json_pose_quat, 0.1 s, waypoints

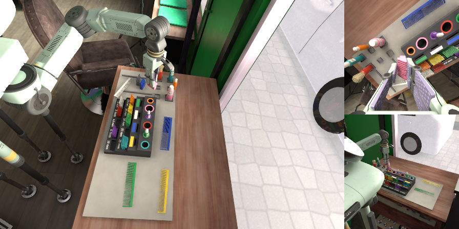R 670 171 179, 1 1 -100, -57 -82 -1, 20. Base. Camera 683 -438 798, 11 57 -81, 99 4 16
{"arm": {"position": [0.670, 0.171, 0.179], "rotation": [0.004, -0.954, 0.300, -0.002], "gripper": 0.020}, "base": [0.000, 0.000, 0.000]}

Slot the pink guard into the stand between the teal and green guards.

{"arm": {"position": [0.641, 0.099, 0.186], "rotation": [-0.001, -0.892, 0.452, -0.001], "gripper": 0.014}}
